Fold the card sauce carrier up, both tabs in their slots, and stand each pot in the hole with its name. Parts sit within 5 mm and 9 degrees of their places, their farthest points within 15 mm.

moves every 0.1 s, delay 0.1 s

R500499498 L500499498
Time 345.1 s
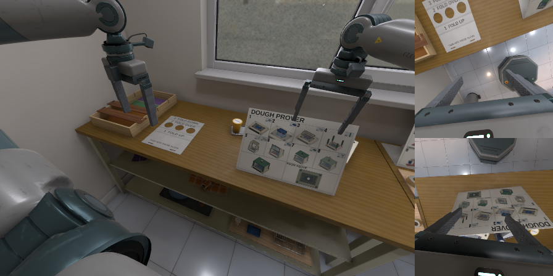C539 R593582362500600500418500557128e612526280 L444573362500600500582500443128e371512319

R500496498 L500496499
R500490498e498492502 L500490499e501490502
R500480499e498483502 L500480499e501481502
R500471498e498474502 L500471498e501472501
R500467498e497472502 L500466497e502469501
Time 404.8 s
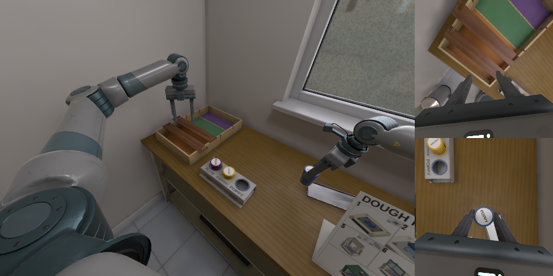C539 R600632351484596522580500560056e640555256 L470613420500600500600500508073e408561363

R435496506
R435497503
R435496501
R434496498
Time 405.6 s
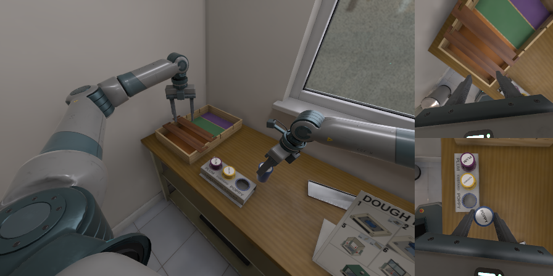C539 R554630354484596522580500560056e623551275 L471613420500600500600500508073e408561363

R449506496
R466513497
R482516498
R495512498
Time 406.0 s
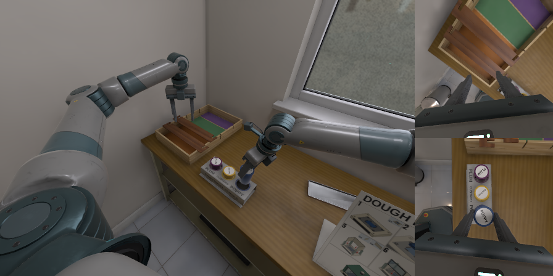C539 R538633353484596522580500560056e614552283 L471613420500600500600500508073e408561363

Re499503501
R501500498 Le504501502
R500499498
hold
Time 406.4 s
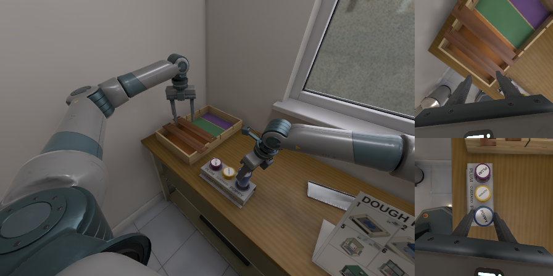C539 R537637353484596522580500560056e613555284 L471614420500600500600500508073e408562363

hold
hold
hold
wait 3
R502506499
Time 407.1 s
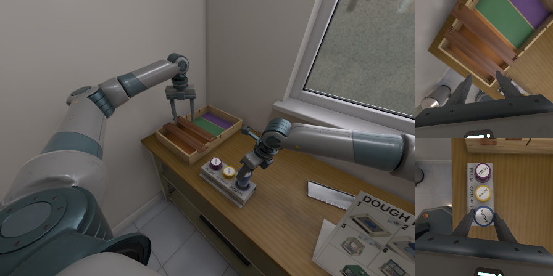C539 R537636353484596522580500560056e613555284 L471614420500600500600500508073e408562363

R502515499
R502525499
R501528499
R500525499e495515503
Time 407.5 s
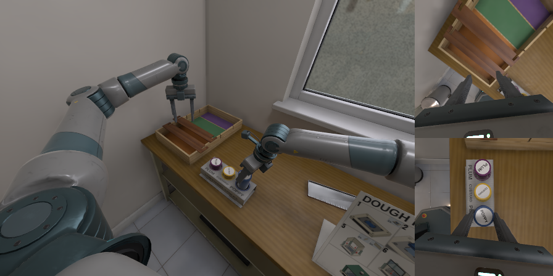C539 R538644353483596522580500560056e612560284 L471614420500600500600500508073e408562363

R500521498
R500515499
R500511498
R501505499
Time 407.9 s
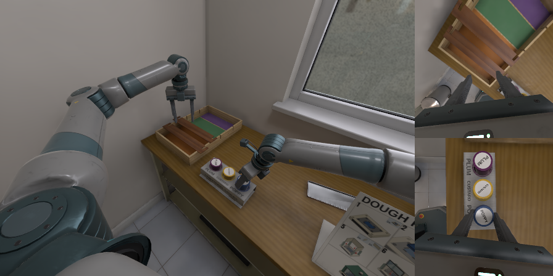C539 R538651353483596522580500560056e612564285 L471615420500600500600500508073e408562363

R501501499
hold
hold
R499499499500500500516
R499498499
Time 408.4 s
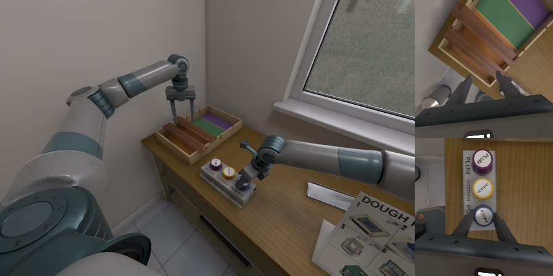C539 R538652353484596522580500560060e612564285 L471615420500600500600500508073e408562363

R499489499
R500478498
R502462497
R505452494
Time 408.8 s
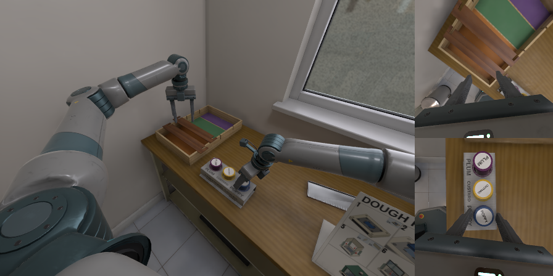C539 R538649353484596522580500560072e612563285 L471615420500600500600500508073e408562363

R512447487
R520448479
R526455474
R527463473e526476475
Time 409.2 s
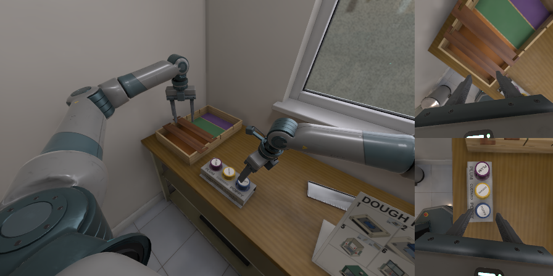C539 R542630348484596522580500560072e620550279 L471615420500600500600500508073e408562363

R523474476e521480478
R516481482e514486484
R509489490e507493492
Re503499497
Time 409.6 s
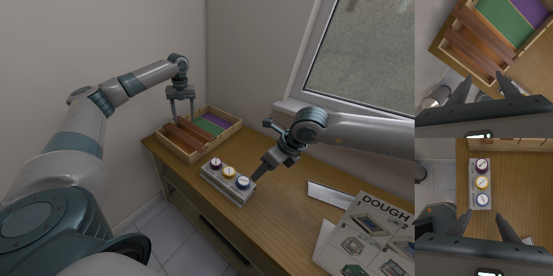C539 R549621342483596522580500560072e625543273 L471613420500600500600500508073e408562364

R501498498
hold
hold
hold
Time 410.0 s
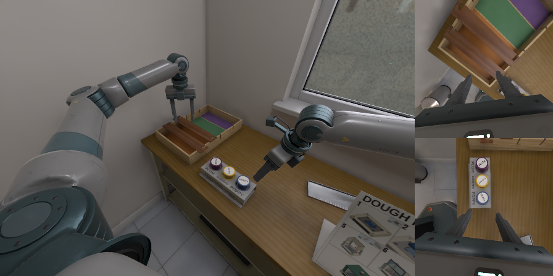C539 R550620341483596522580500560072e626543272 L471614420500600500600500508073e408562363

hold
hold
hold
hold
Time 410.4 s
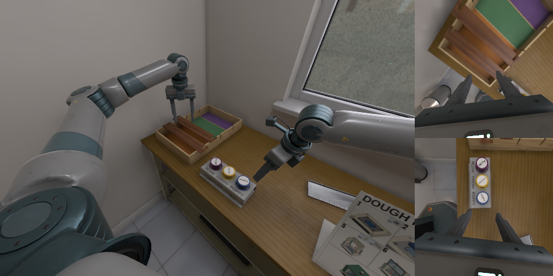C539 R550620341484596522580500560072e626543272 L471613420500600500600500508073e408562363

hold
hold
hold
hold
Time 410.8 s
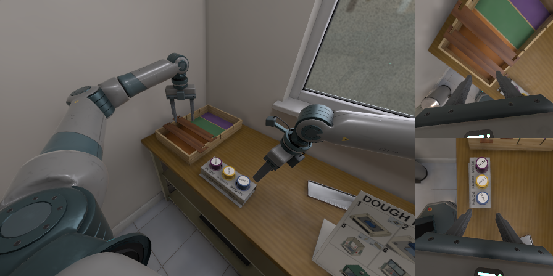C539 R550620341484596522580500560072e626543272 L471613420500600500600500508073e408562363

done
